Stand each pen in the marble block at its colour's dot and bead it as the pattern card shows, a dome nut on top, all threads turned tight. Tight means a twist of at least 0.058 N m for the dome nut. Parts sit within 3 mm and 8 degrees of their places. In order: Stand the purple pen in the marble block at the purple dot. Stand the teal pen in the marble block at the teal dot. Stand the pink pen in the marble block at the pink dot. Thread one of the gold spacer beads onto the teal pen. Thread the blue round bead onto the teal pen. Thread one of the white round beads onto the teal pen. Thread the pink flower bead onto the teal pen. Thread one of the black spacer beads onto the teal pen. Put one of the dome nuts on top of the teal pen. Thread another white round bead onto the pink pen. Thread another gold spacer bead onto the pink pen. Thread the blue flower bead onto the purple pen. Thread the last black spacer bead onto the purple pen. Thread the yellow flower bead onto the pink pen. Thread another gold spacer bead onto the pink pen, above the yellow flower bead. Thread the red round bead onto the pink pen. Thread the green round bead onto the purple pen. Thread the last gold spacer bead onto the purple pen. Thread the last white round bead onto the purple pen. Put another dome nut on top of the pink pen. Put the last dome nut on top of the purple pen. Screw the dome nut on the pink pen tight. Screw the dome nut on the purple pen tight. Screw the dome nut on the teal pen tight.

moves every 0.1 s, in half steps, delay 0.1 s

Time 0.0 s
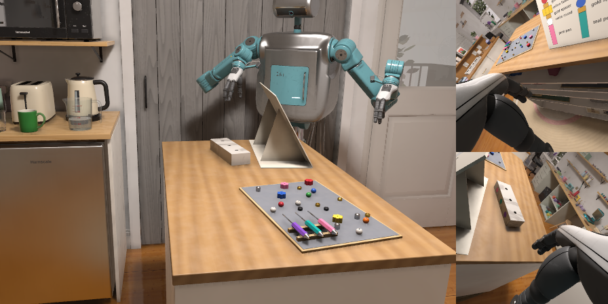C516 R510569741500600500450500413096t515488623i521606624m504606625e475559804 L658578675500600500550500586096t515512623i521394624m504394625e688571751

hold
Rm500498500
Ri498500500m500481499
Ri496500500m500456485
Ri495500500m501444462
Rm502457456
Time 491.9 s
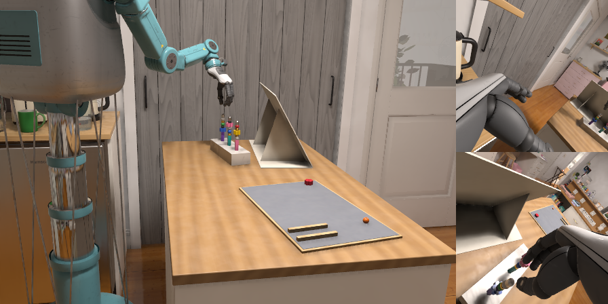C516 R499563666500600501570501429022t515528624i524565625m507566625e442526620 L332540693585537462464488407096t515512623i521394624m504394625e269527618

R507498486500402500500e511548394
R507498483500402500500e531534387
R507500486500402500500e542520385
R507500486500402500500e548506391
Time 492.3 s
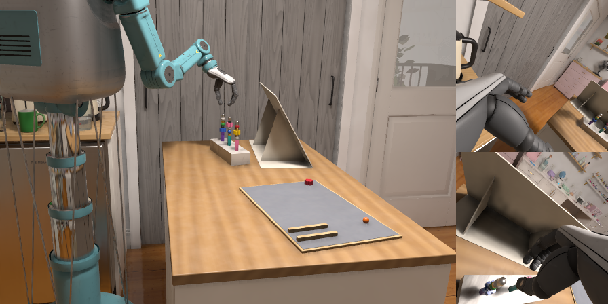C516 R500563663500600500600500494022t515528624i524565625m507566625e448534597 L332540693585537462464488407096t515512623i521394624m504394625e269527618

R507500486501402501500e552494396
R508500485501402501500e560480402
R508502485501402501500
R509502486501402501500
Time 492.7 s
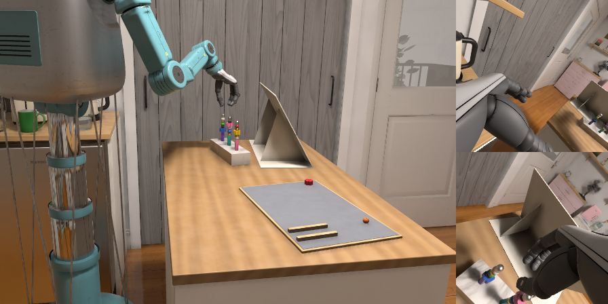C516 R501563660500600499579500562022t515528624i524565625m507566625e460530576 L332540693585537462464488407096t515512623i521394624m504394625e269527618

R509502486501402501500
R509504486501402501500
R511504485500402503500e569436484
R514504485500404503500e556448512
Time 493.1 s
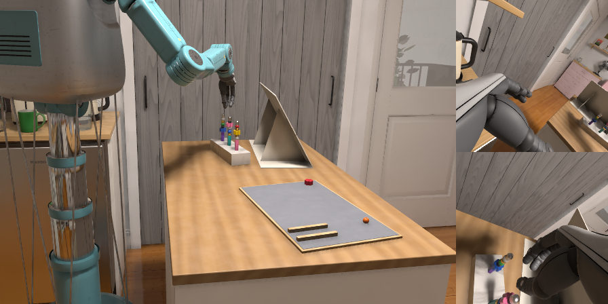C516 R501565657501600499517501599022t515528624i524565625m507566625e476517567 L332540693585537462464488407096t515512623i521394624m504394625e269527618

R513504488501404501500e545462535
R511506488501402501500e535472557
R511506488501402501500e529478575
R509506486501402501500
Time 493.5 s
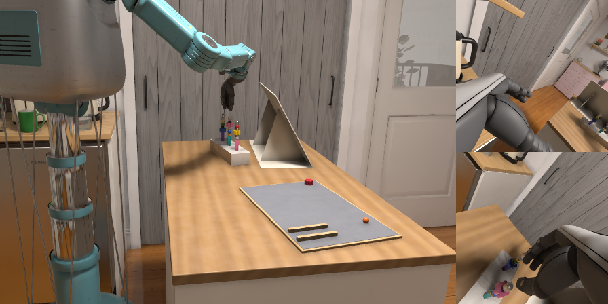C516 R503566654501600500447501585022t515528624i524565625m507566625e484511577 L332540693585537462464488407096t515512623i521394624m504394625e269527618

R507506486500402500500
R506506489499404499500
R505506490499418499500
R503504492497438500500
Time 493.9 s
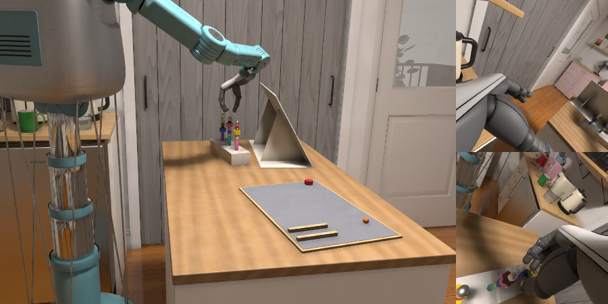C516 R505568652500600501405500531022t515528624i524565625m507566625e486505596 L332540693585537462464488407096t515512623i521394624m504394625e269527618

R503502495497464500500
hold
hold
hold
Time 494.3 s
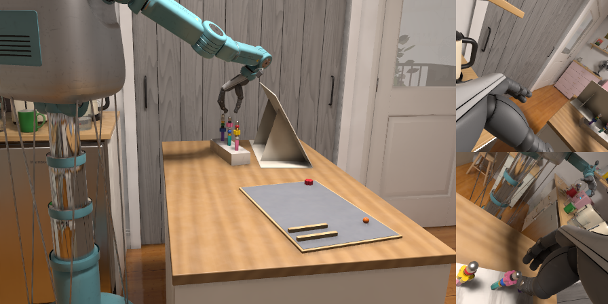C516 R505568651500600500400500509022t515528624i524565625m507566625e485504602 L332540693585537462464488407096t515512623i521394624m504394625e269527618

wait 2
R500502500
hold
R500502500
hold
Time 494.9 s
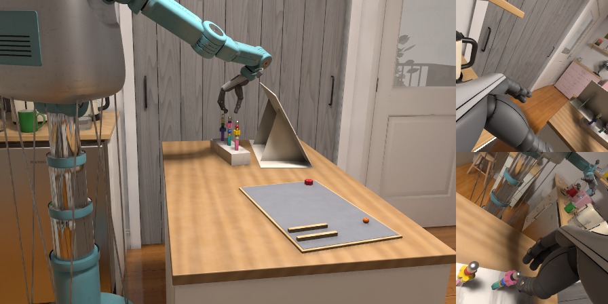C516 R505568651500600500400500510022t515528624i524565625m507566625e485504602 L332540693585537462464488407096t515512623i521394624m504394625e269527618

hold
R501514499
R503526497501498499500
R501528499
R500522500
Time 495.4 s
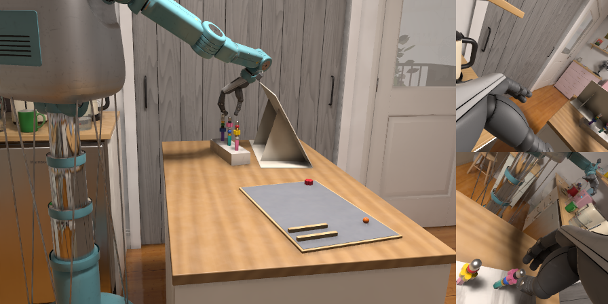C516 R505572650501600500400500509022t515528624i524565625m507566625e484504604 L332540693585537462464488407096t515512623i521394624m504394625e269527618

R500520500
R500518500
R500510500
hold
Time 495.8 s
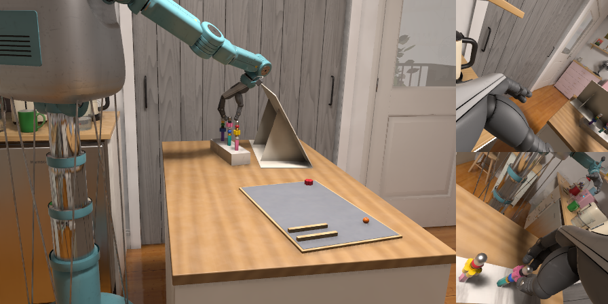C516 R505576651501600500400500509022t515528624i524565625m507566625e483504607 L332540693585537462464488407096t515512623i521394624m504394625e269527618

hold
R500502500500504500500t500503500i500497500m500497500
R500502500501506501500t500505500i500495500m500495500
R501500501501506501500i500494500m500495500
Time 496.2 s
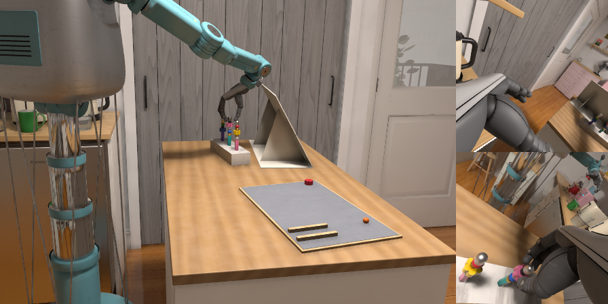C516 R505576651500600501401500511018t515530624i524563626m507563626e483504606 L332540693585537462464488407096t515512623i521394624m504394625e269527618

R500500500500508500500t500505500i500494500m500495500
R499500501500508500500t500503500i500498500m500498500
R497500500500514500500t500507498i499496499m500496499
R499500501500548500500t500502500i500498500m500498500
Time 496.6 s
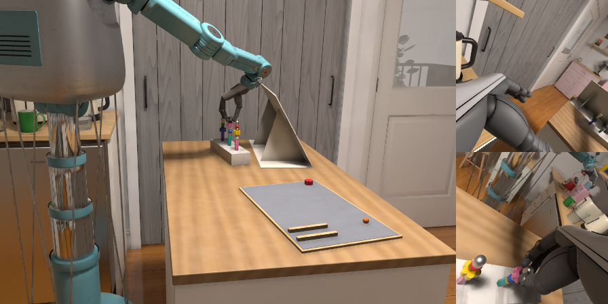C516 R505576651500600501402500518008t515535624i524558625m507559625e484506603 L332540693585537462464488407096t515512623i521394624m504394625e269527618

R499502499500584500500t500504499i499497499m500497499e504530390
R499500496500602500500t501508497i499495498m499495498
R497498497501606501500t502512496i499494498m499494497
R497498500501608501500t502510497i499496499m500496498
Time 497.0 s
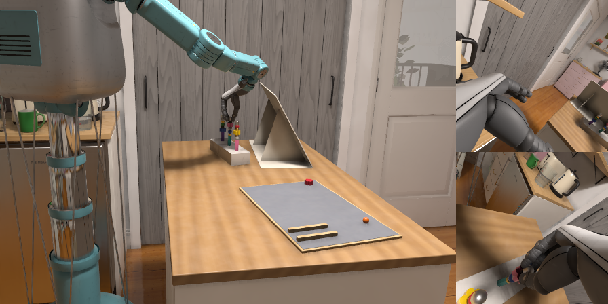C516 R505576650501600499435501576005t515537624i524557625m506557625e483511579 L332540692585537462464488407096t515512623i521394624m504394625e269527618

R497498500503608500500i499495498m500496498
R497498500503606500500t501508497i499495498e458528422
R496500501503602500500t501507498e438548451
R499500501501604499500i499496499
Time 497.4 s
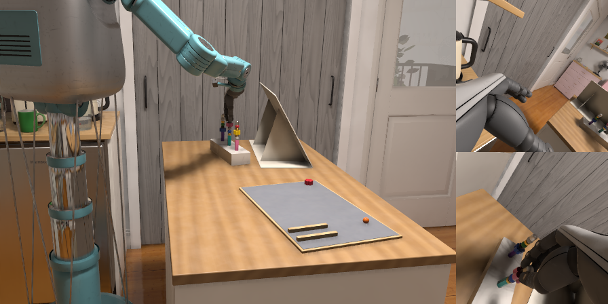C516 R504576650500600499506501600005t515537624i524556625m506557625e475517563 L332540692585537462464488407096t515512623i521394624m504394625e269527618

R499498501501606499500e408572504
R500498503501608499500m500497499
R500500503499608499500
R500500503499608499500t501506498
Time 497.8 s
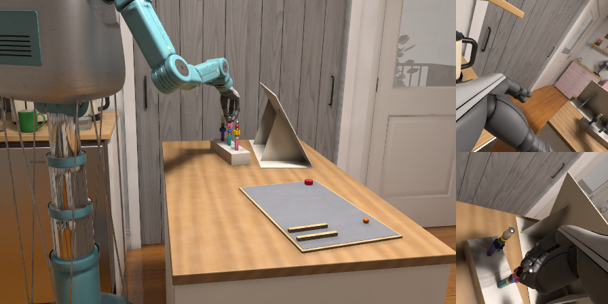C516 R504576651499600500574501567005t515537624i524556625m506557625e455532569 L332540692585537462464488407096t515512623i521394624m504394625e269527618

R498500504499608499500i499497499e423538597
R498500504499608499500t501505499m500497499e456516595
R498500504497608500500e497498588
R500500503497608500500m500498499e514486592
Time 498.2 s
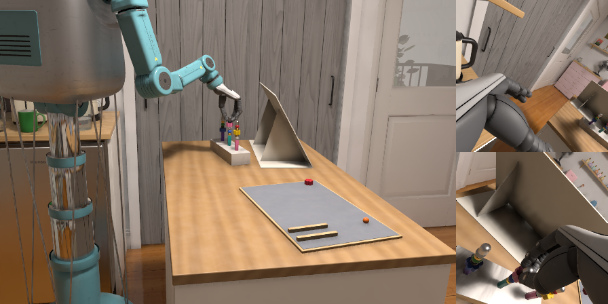C516 R504576651499600501600501494005t515536624i524556625m506557625e445536587 L332540693585537462464488407096t515512623i521394624m504394625e269527618

R500498503497608500500
R498498504497606500500t501504498i500498499
R498498504497606500500
R501498504497606500500t501503499m500499499
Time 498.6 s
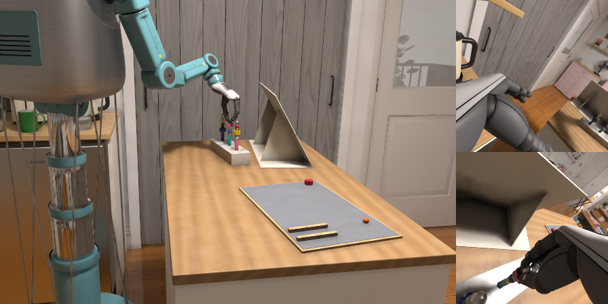C516 R504576651499600501566501425006t515536624i524557625m506558625e445531610 L332540693585537462464488407096t515512623i521394624m504394625e269527618

R501498504499602501500t501506498i499497499m500497499
R498498504499568501500t502510497i499495499m500495498
Rt502511497
hold
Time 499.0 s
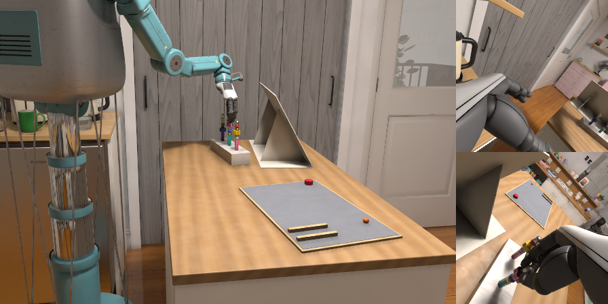C516 R504576652499600500522500403005t515537624i524556625m507557625e450521623 L332540693585537462464488407096t515512623i521394624m504394625e269527618

R497498500500500500500t501507498m499496498
Rt501506498i498496498m499497498
Rt500504499m500498499
Ri499497499
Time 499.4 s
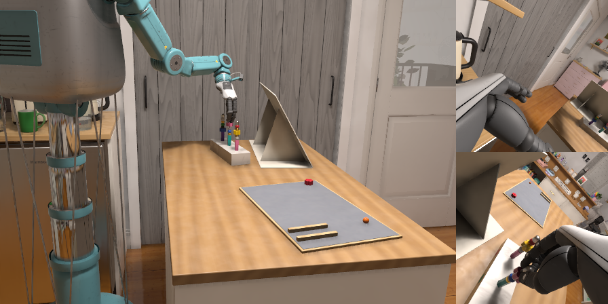C516 R504576652499600500522500402005t515537624i524556625m506557625e450521623 L332540693585537462464488407096t515512623i521394624m504394625e269527618

hold
R500500500500496500500t501502500i500499500m500499500
R500500500500494500500t501500500i500501500m499500500
R500500500500494500500t500499500m499501500
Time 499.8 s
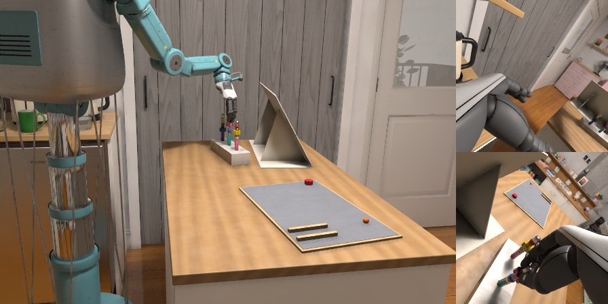C516 R504576652499600500525500403007t515536624i524557626m506558625e449522623 L332540693585537462464488407096t515512623i521394624m504394625e269527618

R500500500500490500500t500498500i500502500m500502500
R500500500500456500500i500502500m500503500
R499500499500418500500t500496500i500504500m500504500
R497500497500398500500i500505500
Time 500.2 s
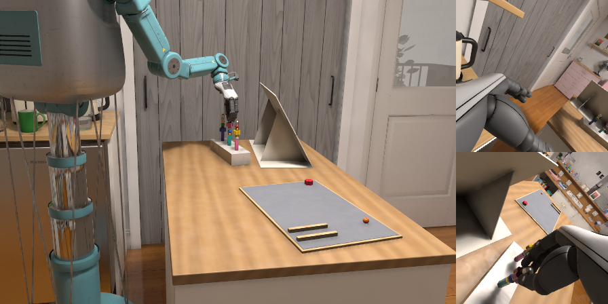C516 R504576652499600500554500416012t515534624i524560626m506561625e446528615 L332540693585537462464488407096t515512623i521394624m504394625e269527618

R497500497500396500500t500497500
R499500499500396500500t500498500m500501500e510534382
R501500499501394499500
R500502497500394500500m501501500
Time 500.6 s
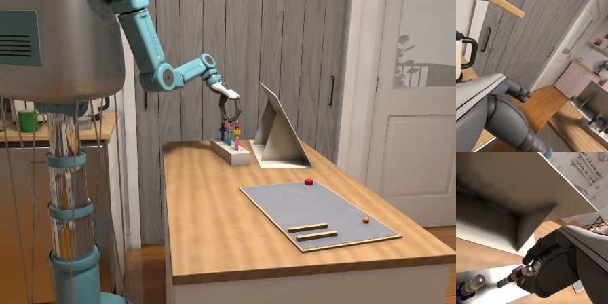C516 R504576651500600499597500478018t515531624i524564626m506563625e446535592 L332540693585537462464488407096t515512623i521394624m504394625e269527618

R500500497501394501500e547488384
R501500499501394501500
R503500497501394501500
R506500498501396501500
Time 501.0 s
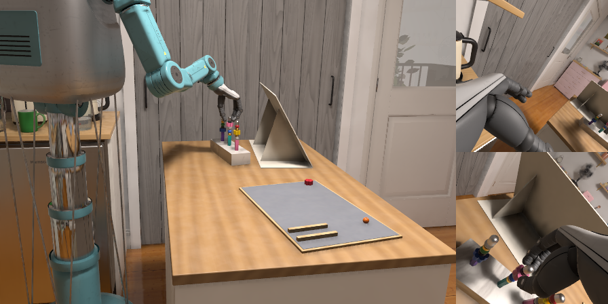C516 R503577651500600499585500553018t515530624i524564626m507564625e458530569 L332540693585537462464488407096t515512623i521394624m504394625e269527618

R506498498501396501500
R504498499501400501500
R507498499503406503500
R510498499503412503500
